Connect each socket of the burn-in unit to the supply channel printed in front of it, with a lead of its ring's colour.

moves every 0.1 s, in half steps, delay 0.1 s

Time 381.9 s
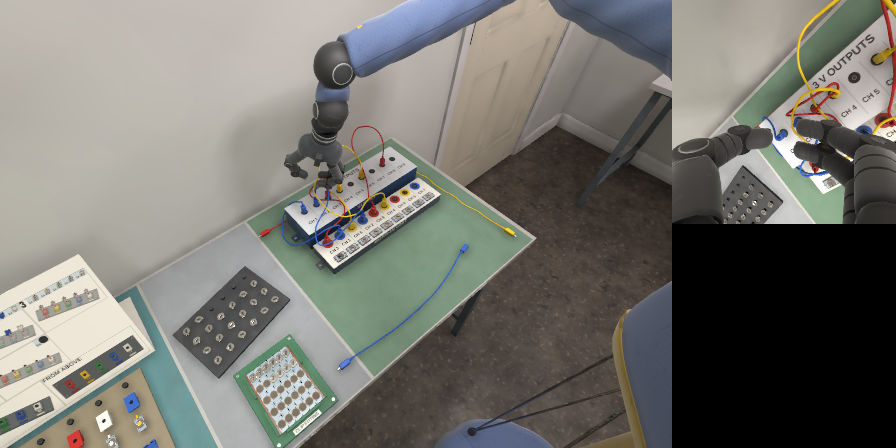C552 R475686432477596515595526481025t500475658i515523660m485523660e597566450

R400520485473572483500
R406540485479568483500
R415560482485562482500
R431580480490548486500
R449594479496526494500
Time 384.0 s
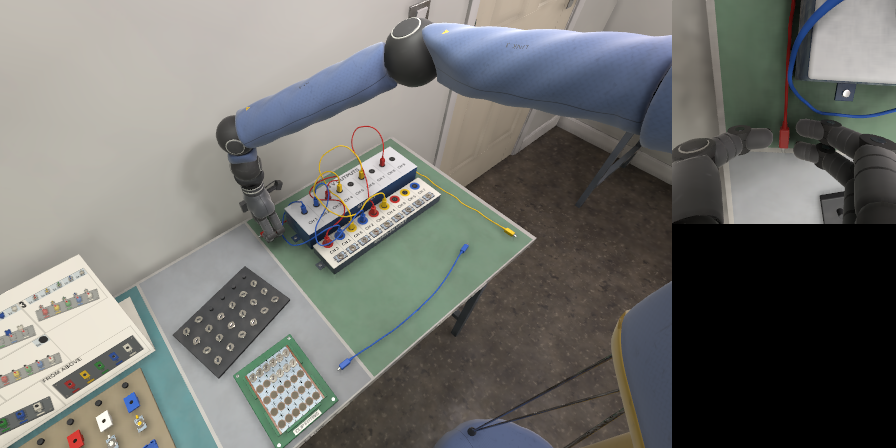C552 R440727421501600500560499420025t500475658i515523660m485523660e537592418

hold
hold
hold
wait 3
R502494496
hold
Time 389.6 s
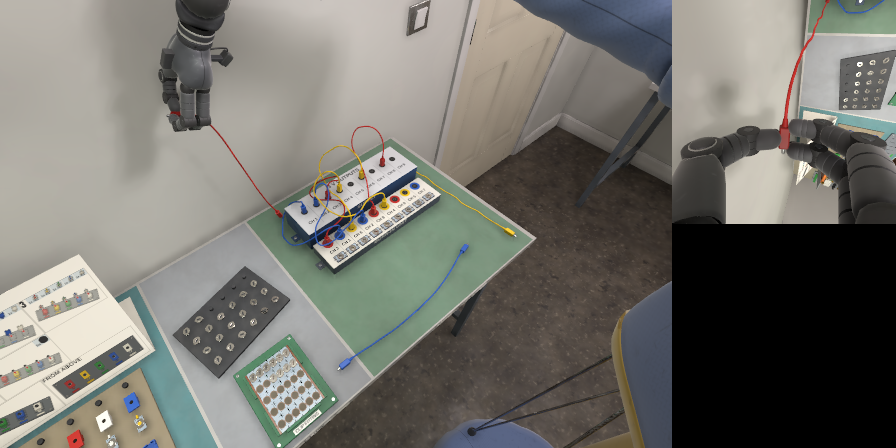C552 R415615411450587498553529420007t500485657i515514659m485514659e562552439

R500452496500502500500e492476494
R502442496498506500500
R502430498494510500500
R504426500488518498500
R506426500484526498500e498464494
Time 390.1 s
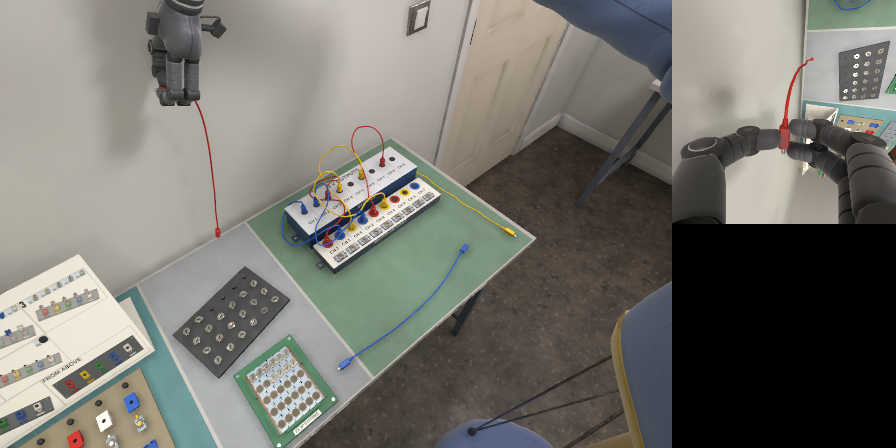C552 R415600411450587498548526416007t500485657i515514659m485514659e562546438

R514434498476536501500e510458500
R524438493470542501500e526456505
R538448489464548499500e540460511
R548458483456554497500e545484517
R557476476448558494500e545510521
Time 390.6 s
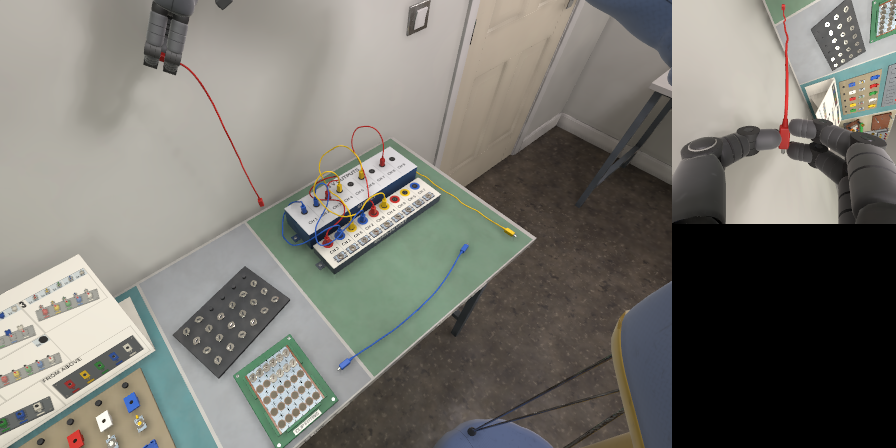C552 R421584410449586493511499401007t500485657i515514659m485514659e567534438

R565492468444558486500
R575504462437560478500
R583510456435562470500
R591514451435562464500
R597516447437560458500e553532520
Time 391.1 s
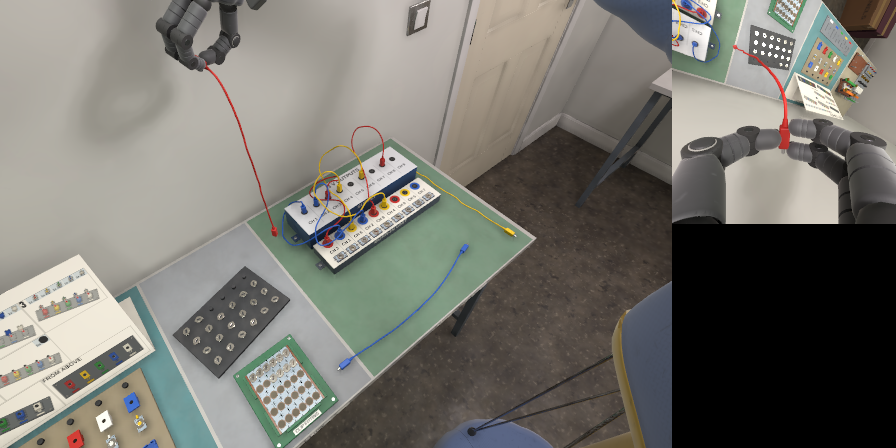C552 R441584400455585473452452427007t500485657i515514659m485514659e580539444

R602518445441558454500e553532518
R606518443443556450500e561534520
R608532443446556448500
R610546443452554445500
R608550443462552445500
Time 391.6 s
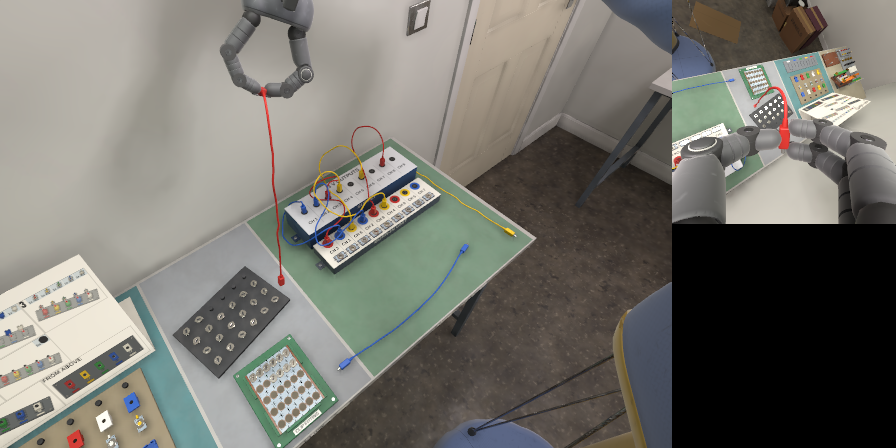C552 R470591385470581450407463495007t500485657i515514659m485514659e597548450

R604544445472548445500
R591536447478544449500
R577530450483540456500
R557538458489532464500e536508503
R541552469491526472500e526512501
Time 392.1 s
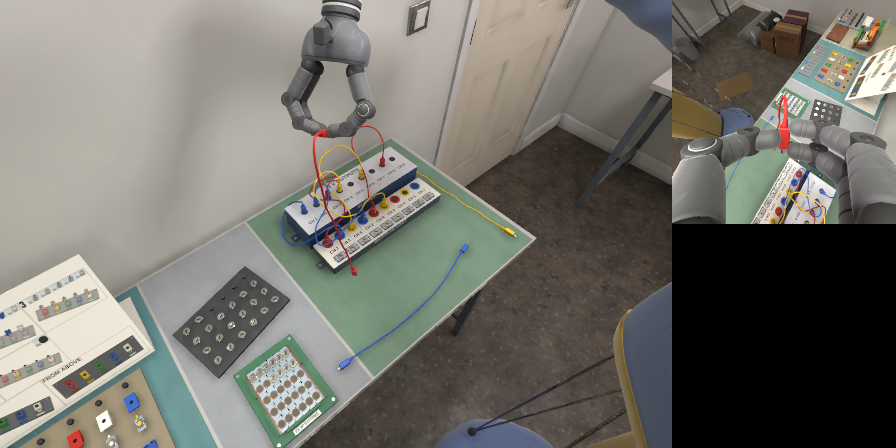C552 R494602372483580442409509540007t500485657i515514659m485514659e612555452

R529568475493522478500e524522501
R520582485496514486500e522520501
R524600499498508494500e530526501
R536616515498502498500e546522503
R561650530e570526500
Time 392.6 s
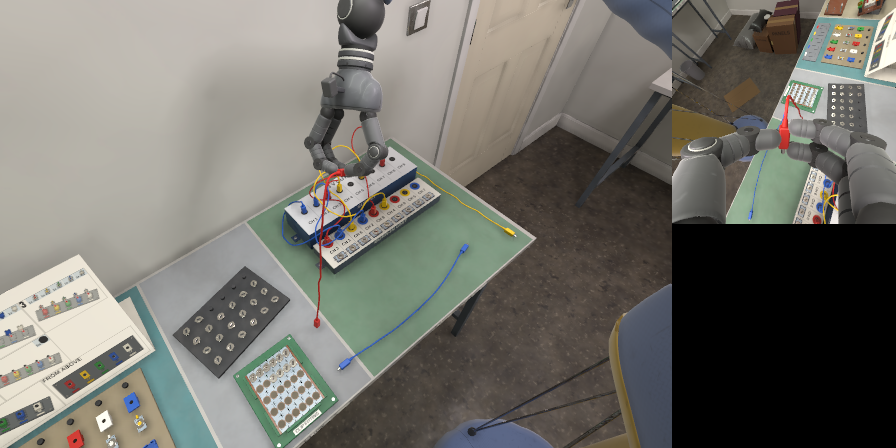C552 R500622369485579441418523552007t500485657i515514659m485514659e617559452

R579650544e586522499
R581622550508500500500e576508498
R579610546520500497500e554504496
R571604536528502495500e536504497
R563600528532502495500e520504497
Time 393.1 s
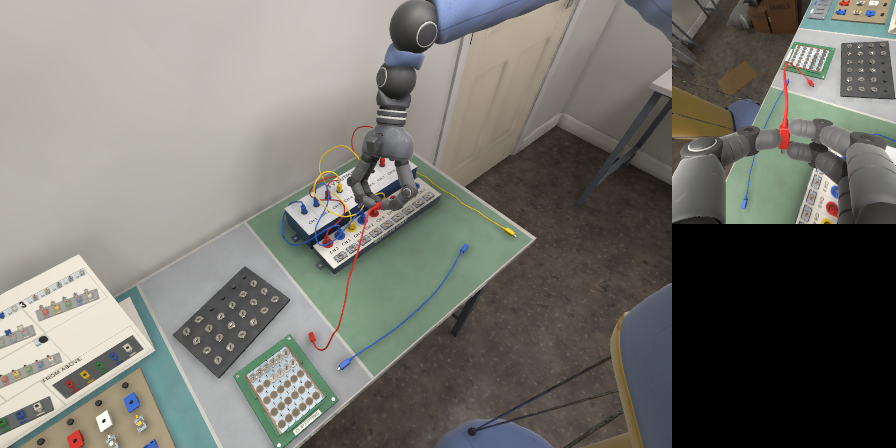C552 R521661381487584447418521553007t500485657i515514659m485514659e634563452

R559598524532500495500
R557600520534500495500
R559600518534500493500
R563598520532500493500
R573596528532500493500
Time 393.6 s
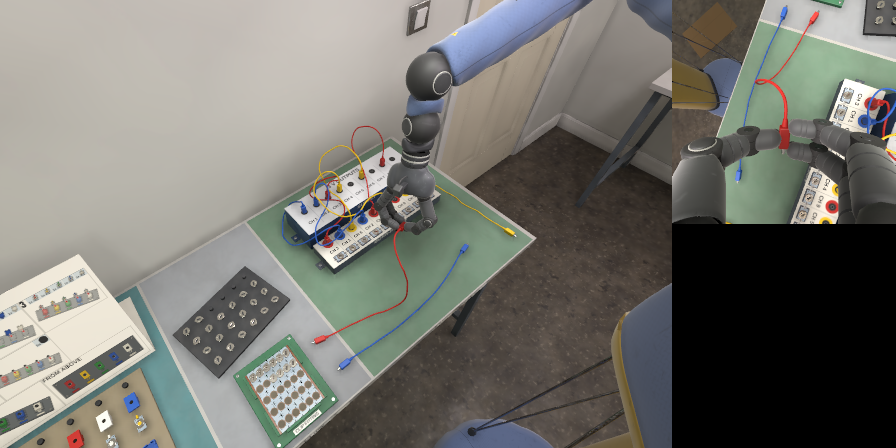C552 R537690389492596474419509558007t500485657i515514659m485514659e635565452

R583592538530500493500
R595582549526500493500
R608572561520500491500
R614558567514500494500e562480492
R612546569510500496500e572468490
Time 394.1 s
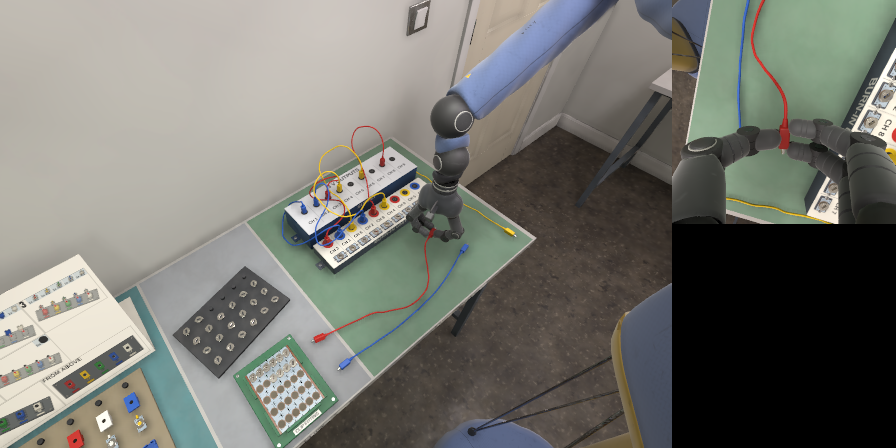C552 R563714404499600496419502559007t500485657i515514659m485514659e640568451

R600538561
R581536550
R559532534
R535532521
R516524508
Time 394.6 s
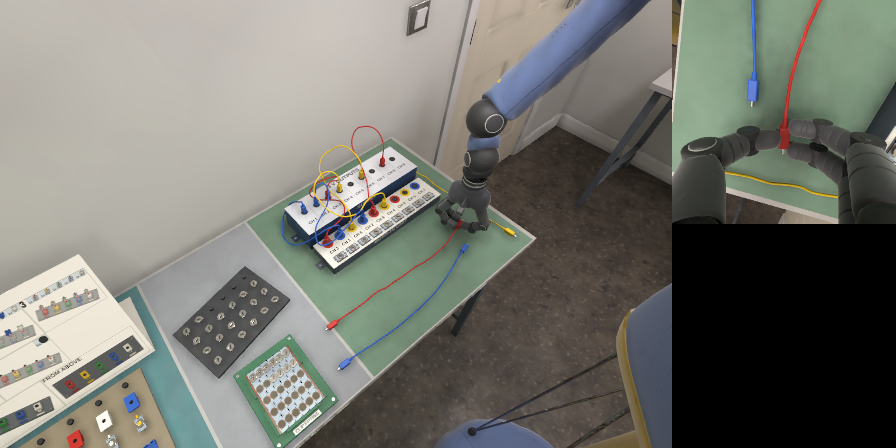C552 R585725418501600499419501559007t500485657i515514659m485514659e656562449

R506508502
R502498498
hold
hold
R500500498
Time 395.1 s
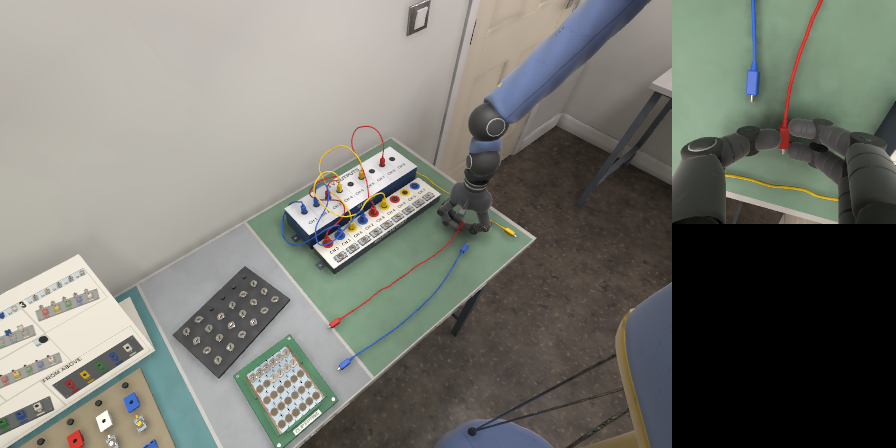C552 R586728419501600499419501559007t500485657i515514659m485514659e655562449

R500504500
R500508500
R500508498
R500506498502502502500
R500506498
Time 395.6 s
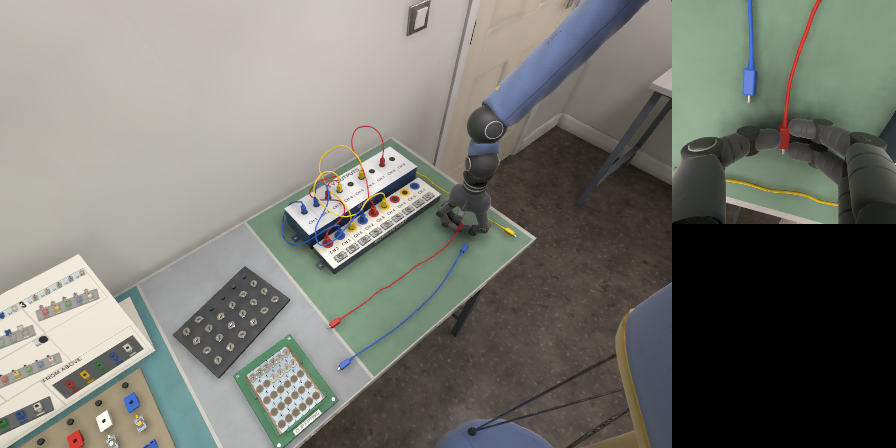C552 R586730419501600499419501559007t500485657i515514659m485514659e654563449

R500508498
hold
R502496498
hold
hold
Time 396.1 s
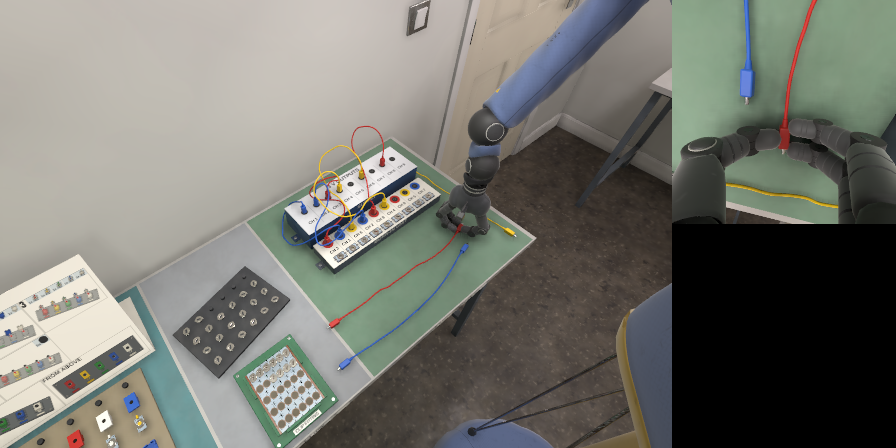C552 R586731419500600500420500560007t500485657i515514659m485514659e653563449

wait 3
Rt500513492i500489494m500488494
Rt500504498i500496499m500496499
Rt500499500i500501500m500501500
Rt500498500i500502500m500502500
Rt500497500i500503500m500503500
Rt500496500i500504500m500504500
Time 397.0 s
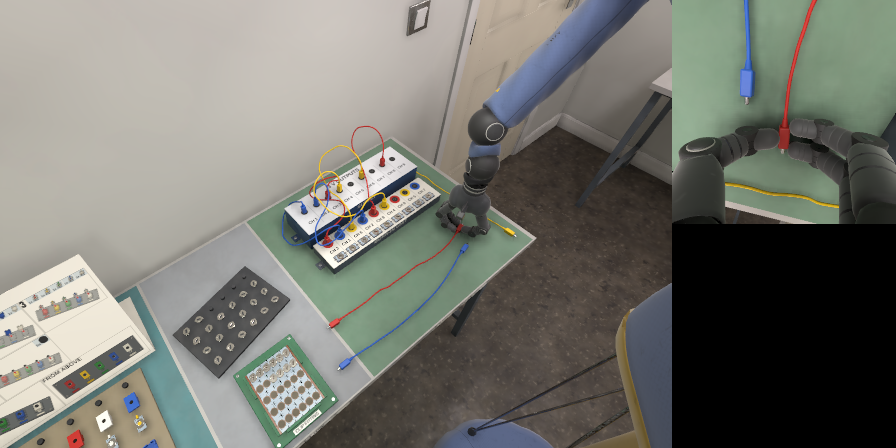C552 R586731419500600500420500560010t500483658i515516660m485516660e653563449

Rt500495500i500505500m500505500
Rm500505500
Rm500504500
Rt500499501m500502501
Rt500500501i500500501m500500501
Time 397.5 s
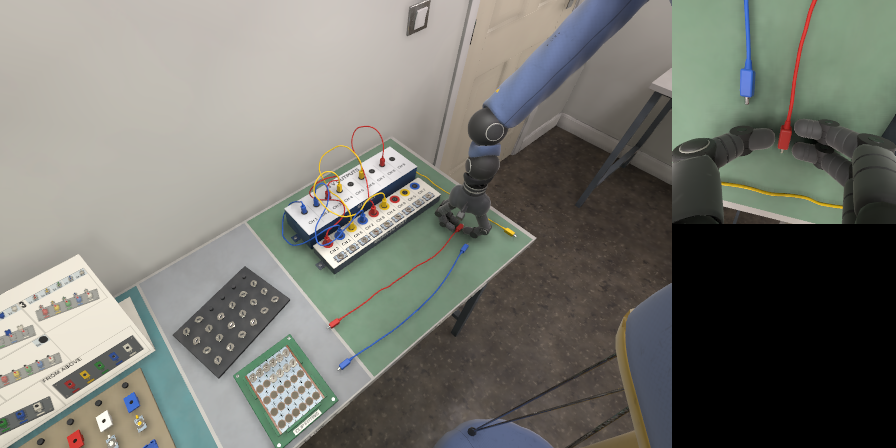C552 R586731419500600500420500560021t500478658i515521659m485522659e653563449

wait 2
Rm500499500
R502492498
R500468498
R496442496500498500500
R486420484498490500500
R471412473498478504500
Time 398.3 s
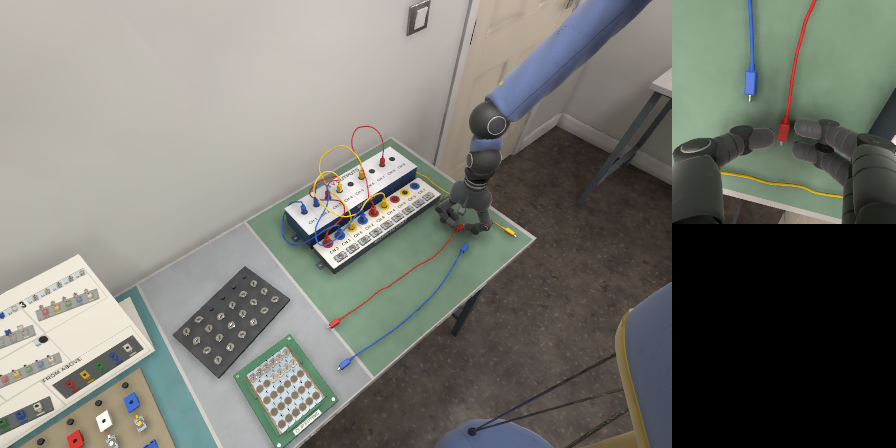C552 R585725419500600500420500559021t500478659i515521660m485521660e658561448

R451428459496454510500
R430450446492430516500
R420468438493420520500
R416480434497420522500
R412486429499420524500
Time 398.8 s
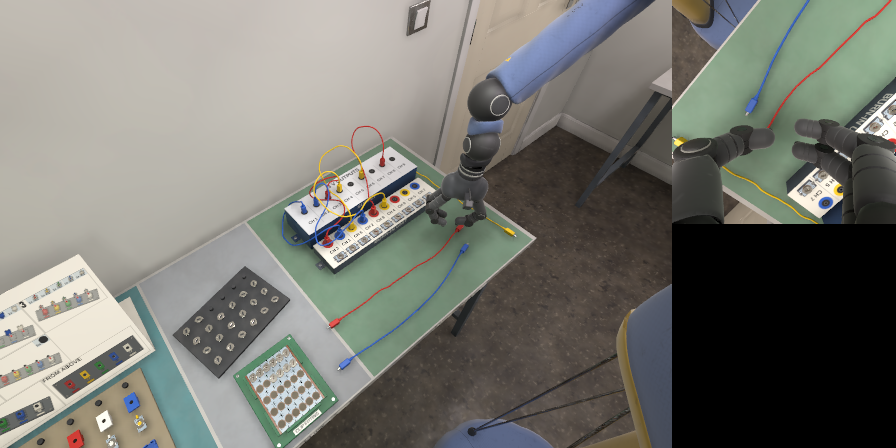C552 R570708407490599493401491514021t500478659i515521660m485521660e660559448

R410488425501420528500
R410490423503422530500
R412492421505422532500
R410496421509422534500
R408498421511426536500
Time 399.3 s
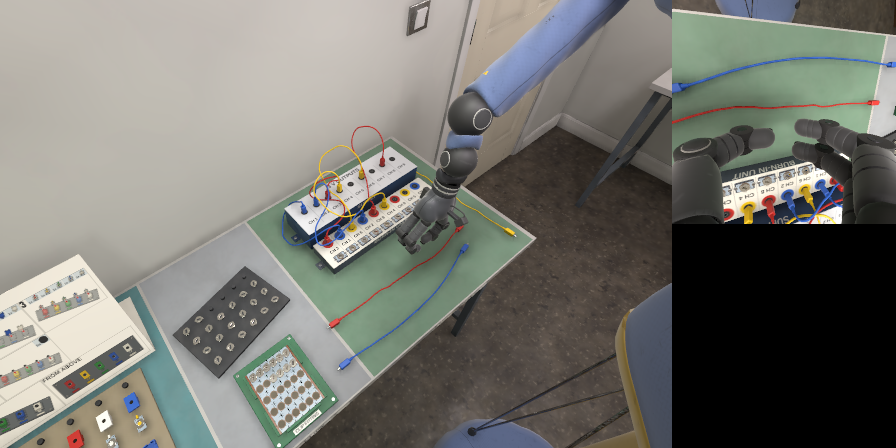C552 R545706387475595482424469443021t500478659i515521660m485521660e644565451

R410502421513426536500e424524506
R414506422517426538500e420524502
R410510423519426541500e422530500
R416518426519434539500e422536496
R424528436517446534500e420540490
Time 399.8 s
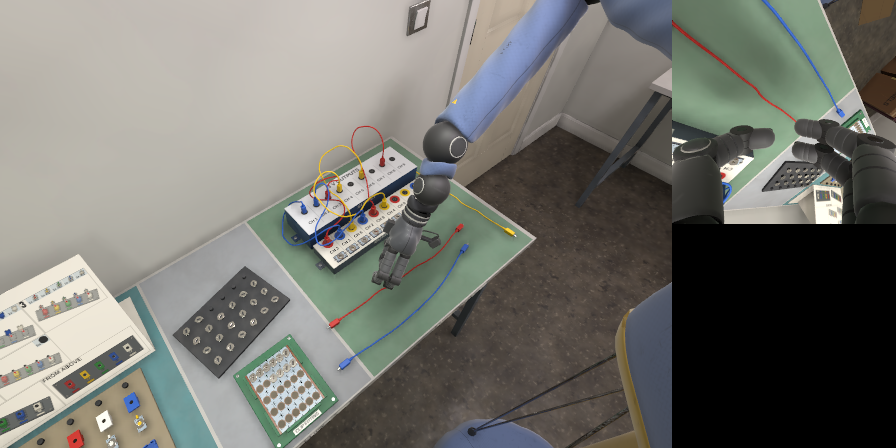C552 R519707365460587472493467406021t500478659i515521660m485521660e622573452

R430540444513460528500e422542488
R443548458506480516500
R457548471
R471540483
R482528489
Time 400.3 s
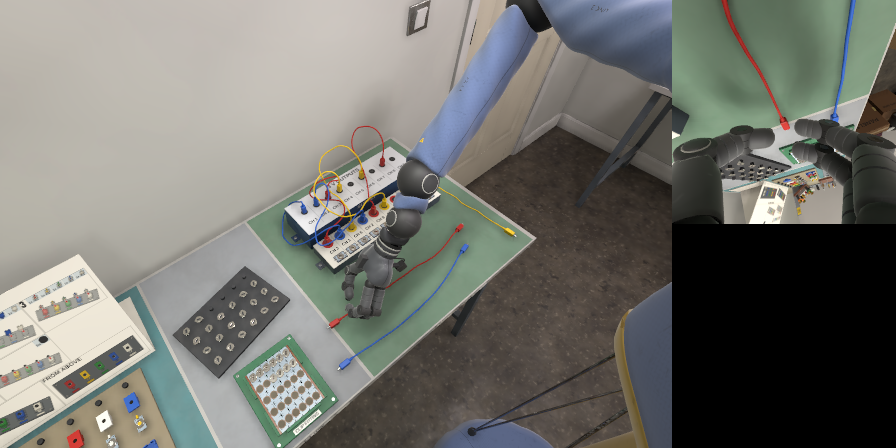C552 R501718352454582467528478407021t500478659i515521660m485521660e600584448

R494514494
hold
hold
hold
hold
hold
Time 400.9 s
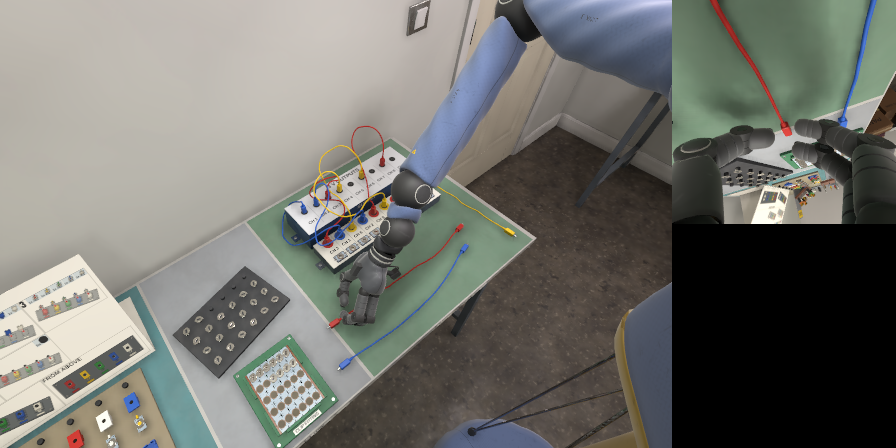C552 R498723351453582467527478406021t500478659i515521660m485521660e596587447

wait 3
R500498498
R498500496
R496502494
R496502494
R496502494502500500500
R496502494
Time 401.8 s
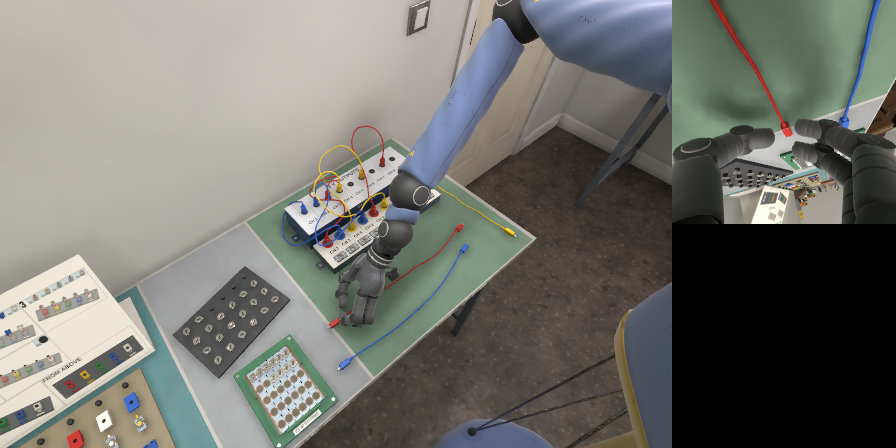C552 R497723350453582467527478406021t500478659i515521660m485521660e595588447

R496502492
R496502492500498502500
R496502494
R496502494
R494502492
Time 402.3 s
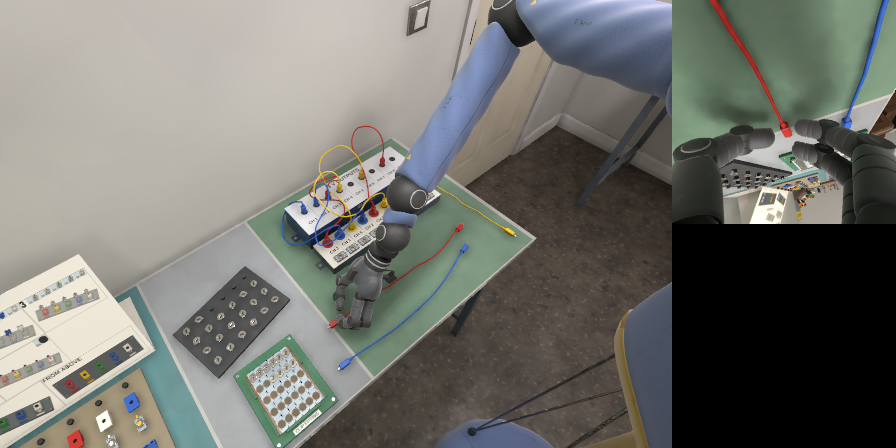C552 R495725349453582467528479407021t500478659i515521660m485521660e593589446

R494504494
R494504496
R496502494
R496502494
R494504494
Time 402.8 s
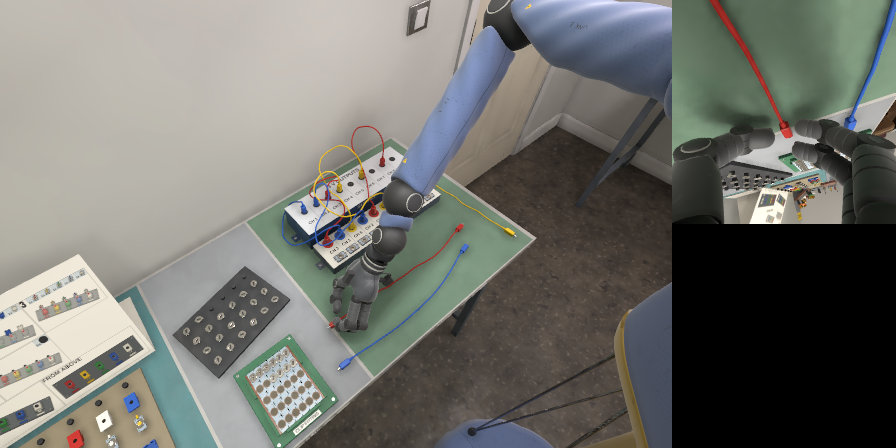C552 R493726348453582467528479407021t500478659i515521660m485521660e591590445

R494504494
R494502494
R494502494502500500500
R494502494e486500496
R494502494
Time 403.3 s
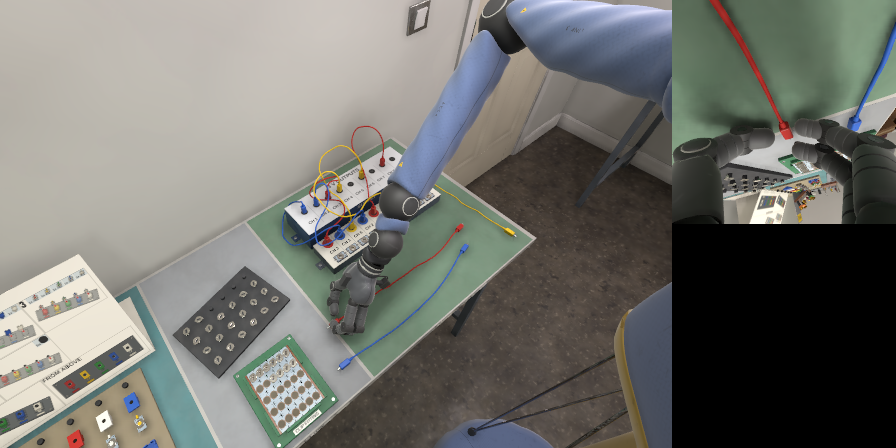C552 R491728347453582467528479406021t500478659i515521660m485521660e588592444

R494502494
R494502494
R494504494
R502496498
R506496500
